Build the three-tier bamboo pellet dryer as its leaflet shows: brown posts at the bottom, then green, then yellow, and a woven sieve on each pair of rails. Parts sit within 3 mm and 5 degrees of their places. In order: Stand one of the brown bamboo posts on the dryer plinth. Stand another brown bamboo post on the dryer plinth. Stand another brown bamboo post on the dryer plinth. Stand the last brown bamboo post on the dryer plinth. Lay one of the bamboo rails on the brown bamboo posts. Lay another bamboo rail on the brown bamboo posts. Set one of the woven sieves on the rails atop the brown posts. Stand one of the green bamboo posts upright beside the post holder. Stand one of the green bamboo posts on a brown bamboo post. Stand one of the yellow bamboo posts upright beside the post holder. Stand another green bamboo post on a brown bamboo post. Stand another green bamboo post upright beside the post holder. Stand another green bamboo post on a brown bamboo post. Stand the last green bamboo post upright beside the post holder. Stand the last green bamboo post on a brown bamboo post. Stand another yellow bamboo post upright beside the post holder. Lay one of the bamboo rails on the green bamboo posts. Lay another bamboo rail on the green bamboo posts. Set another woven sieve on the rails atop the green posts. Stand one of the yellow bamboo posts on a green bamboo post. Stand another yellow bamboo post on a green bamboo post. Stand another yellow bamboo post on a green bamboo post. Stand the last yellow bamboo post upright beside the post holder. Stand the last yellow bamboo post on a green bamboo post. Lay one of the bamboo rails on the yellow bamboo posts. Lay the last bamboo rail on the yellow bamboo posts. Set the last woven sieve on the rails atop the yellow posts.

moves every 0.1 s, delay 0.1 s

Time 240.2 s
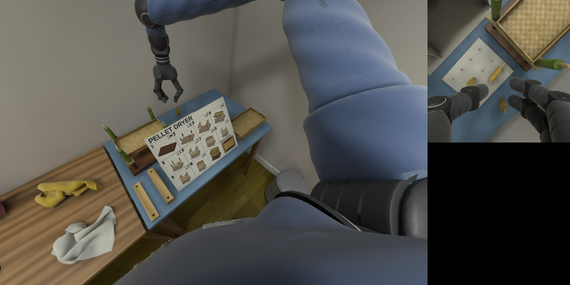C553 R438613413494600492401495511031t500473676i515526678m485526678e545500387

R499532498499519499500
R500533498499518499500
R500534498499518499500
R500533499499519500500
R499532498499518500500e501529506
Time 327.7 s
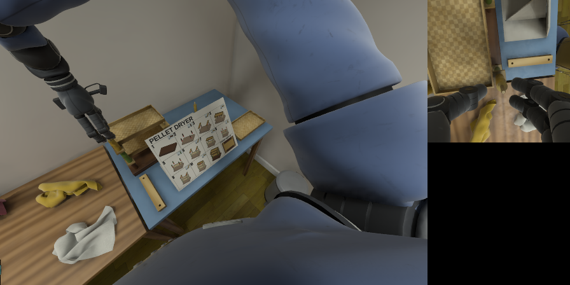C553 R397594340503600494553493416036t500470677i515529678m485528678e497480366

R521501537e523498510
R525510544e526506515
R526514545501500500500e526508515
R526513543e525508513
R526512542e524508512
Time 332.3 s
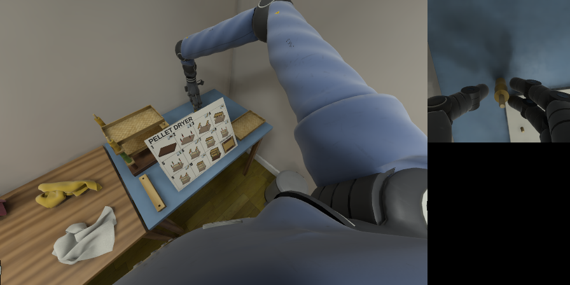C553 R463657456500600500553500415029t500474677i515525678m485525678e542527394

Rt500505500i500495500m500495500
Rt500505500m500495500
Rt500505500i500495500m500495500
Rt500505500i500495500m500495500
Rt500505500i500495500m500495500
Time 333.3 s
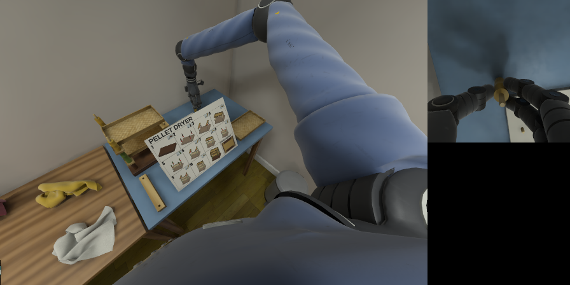C553 R463657456500600500553500415010t500483676i515516678m485515678e543527394

Rt500520491i500485494m500486494
Ri500484494
Rm500486494
R499495499
R499488499
R497482496
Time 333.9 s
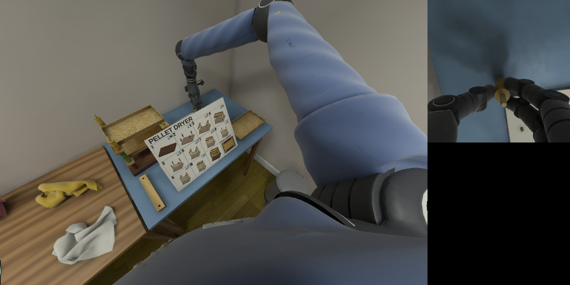C553 R463657456500600500553500415008t500485676i515516678m485514677e543527394

R493481492
R485478486
R477472480499500499500
R472468475
R470466473e479482495
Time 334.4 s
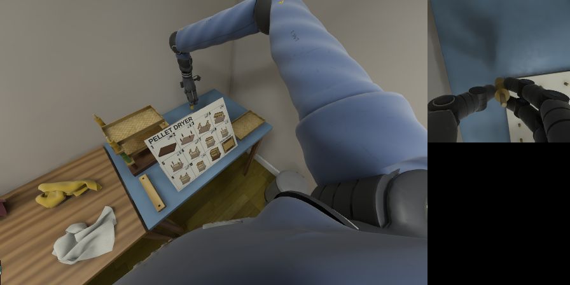C553 R457646451500600500553500416008t500485676i515516678m485514677e541520392

R469466471499500499500
R468466471
R469468471499501499500
R469468471
R468467471499500499500e474481490
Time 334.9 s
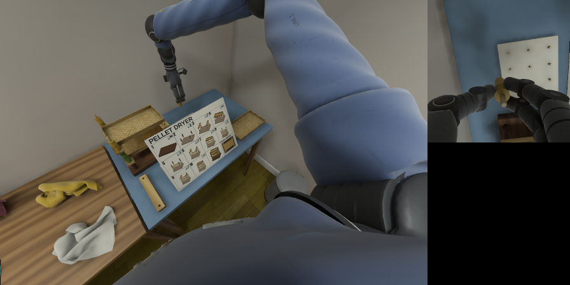C553 R441628436501600499553499415008t500485676i515516678m485514677e533510389

R468467470e469471485
R468467471499500499500e469473484
R469468471499500499500e472482487
R468469471499500499500e471479484
R468469471e468474480
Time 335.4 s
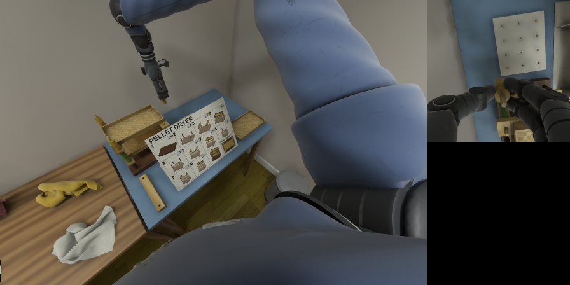C553 R424611420503600498553497415008t500485676i515516678m485514677e520496382

R469470471499500499500e470480481
R470474472e473489485
R475482477
R482491483
R489501490
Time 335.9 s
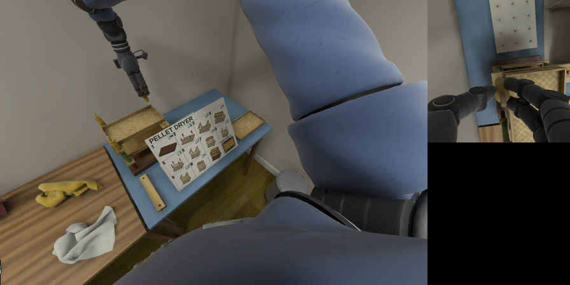C553 R408597406504600497553496415008t500485676i515516678m485514677e506485373

R495510495
R498511498
hold
R500500498
hold
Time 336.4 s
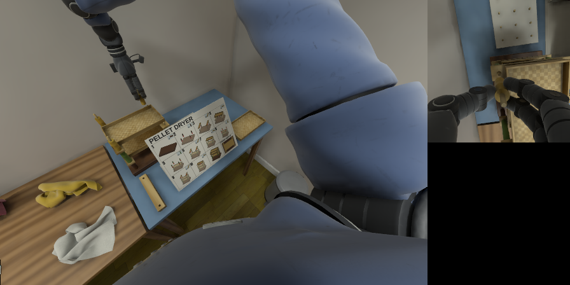C553 R405600403504600497553495415008t500485676i515516678m485514677e504487372

hold
R500500499
R501501501500500499500
R503501502t500518492i500483493
R503501501
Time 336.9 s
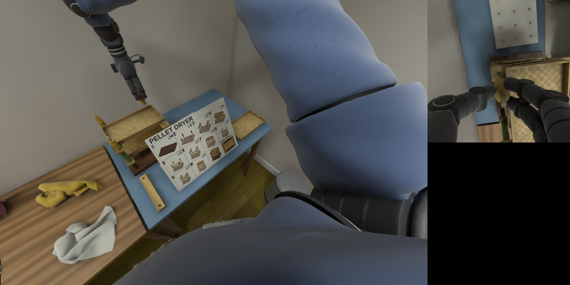C553 R406601404504600497553495415008t500485676i515516678m485514677e504487373

R503501501
R503502501500500499500
R502503501
R501503500
R501503500
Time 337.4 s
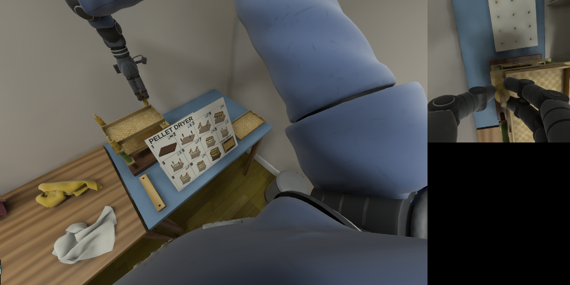C553 R408602405505600497553494415008t500485676i515516678m485514677e504488373

R501504499
R500504498
R499504498
R499505498
R499507499
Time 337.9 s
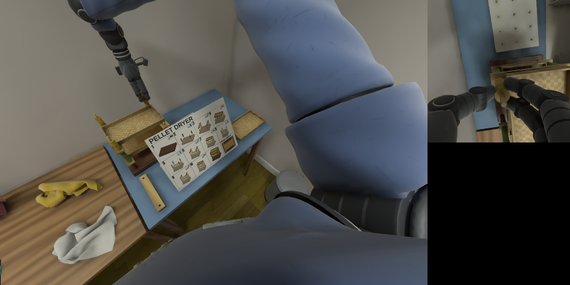C553 R408604406505600497553494415008t500485675i515516677m485514677e504489374

R500509499
R500499499
hold
R499496498m500488496
hold
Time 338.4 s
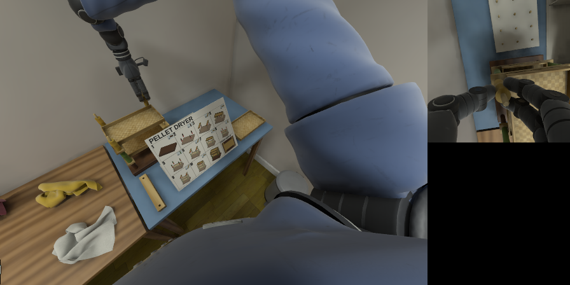C553 R408605406505600497553494415007t500485676i515516677m485513676e504490374

hold
hold
hold
R499502499
R499504499
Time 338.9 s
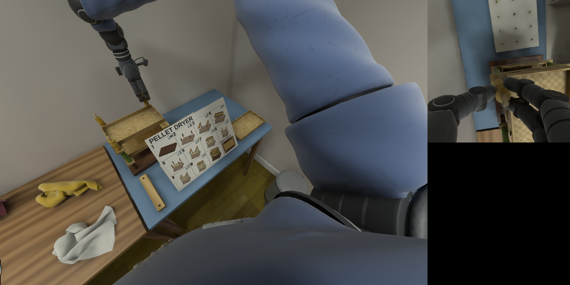C553 R408605406505600497553494415007t500485676i515516677m485513677e504490374

R500504498
R500504498
R500504499
R499504499
R499504498
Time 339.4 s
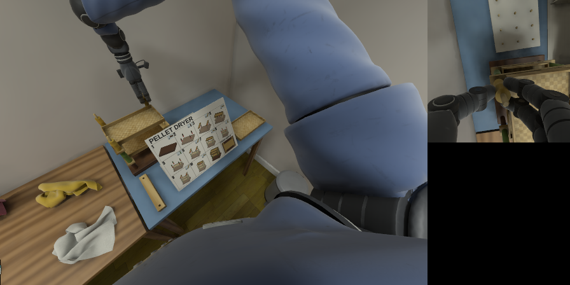C553 R408607406506600497553494415007t500485676i515516677m485513677e504491375

R500504498
hold
hold
hold
R499501499t500510496i500490496m500494498
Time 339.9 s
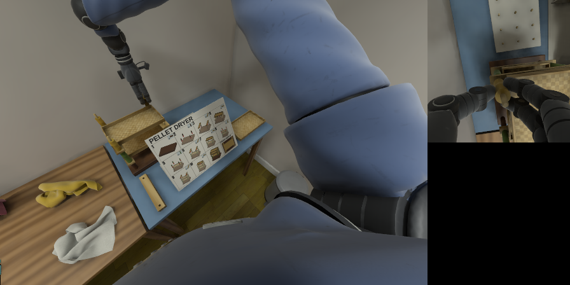C553 R408608406506600497553494415007t500485676i515516677m485513677e504492375

Rt500501500i500499500m500499500
R500500498t500499500i500501500m500501500
Rt500498500i500503500m500503500
Rt500497500i500503500m500504500
Rt500493500i500507500m500510501
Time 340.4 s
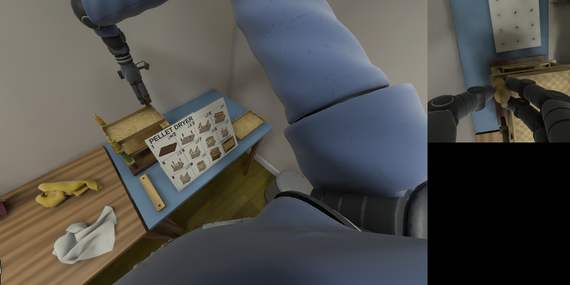C553 R408609406506600497553494415012t500482676i515519678m485514677e504492375

Rt500487500i500512500m500515501
Rt500489500i500509500
Rt500494500i500505500m500507500
hold
R500492499
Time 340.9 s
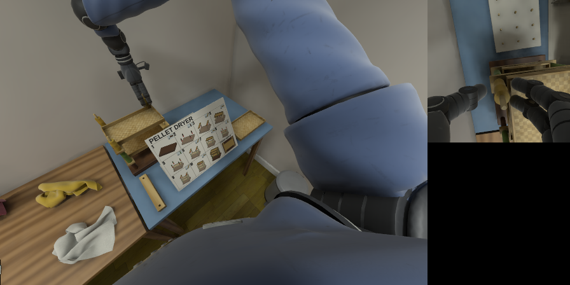C553 R408609406506600497553494415037t500470676i515529678m485529678e504492375

R500482499
R506477500500499500500
R513479502500497500500
R524490506500494500500
R534505510499492501500
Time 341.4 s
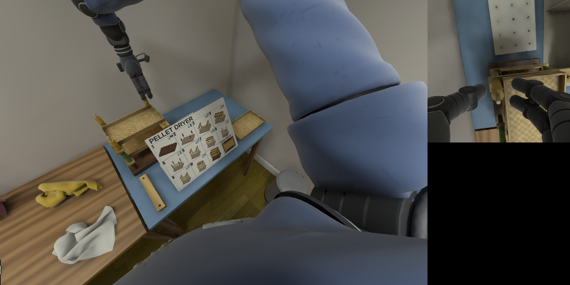C553 R412600407505600497555495417037t500470676i515529678m485529678e508487374

R541516511499491501500e535503512
R545520512500490501500e536503511
R545520511500489501500
R545520511500489501500i500499500m500499500
R545521511500490501500t500502500
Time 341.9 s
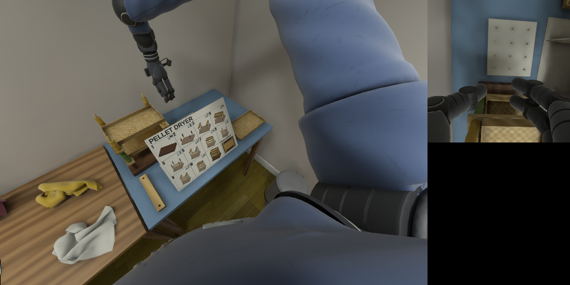C553 R435610414504600497570495429037t500470676i515529678m485529678e528487380

R545522511500490500500t500501500i500500501m500500501
R545521511500490500500e533507506
R545521512500490501500i500499500e536512507
R545520512500489501500i500499500m500499500e542523510
R546521511500489501500e541524509
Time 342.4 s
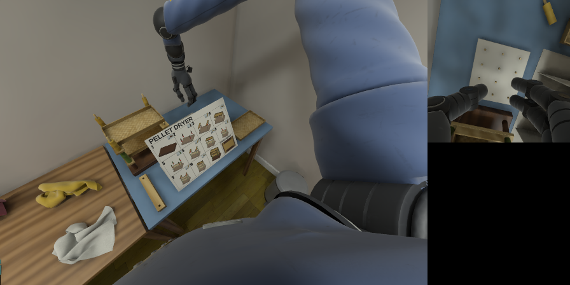C553 R460623421503600498583497444035t500471676i515529678m485529679e548491384

R545521512500490501500e541525507
R545521512501490500500e541527506
R545521511501490500500
R545520511500490500500e539526502
R545520511500489501500e539529501
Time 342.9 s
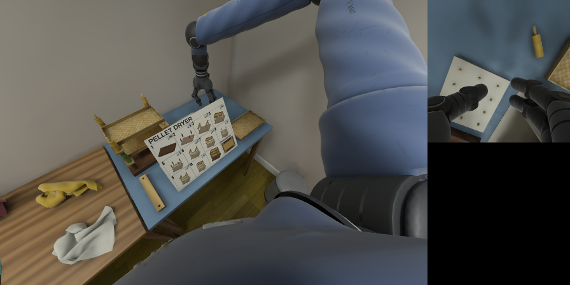C553 R485635429502600499592498462035t500471676i515528678m485528679e571503387

R545521512501490501500
R545521512501490501500e536525497
R545520512501490500500e536527496
R539521510501491500500
R530521508501493500500
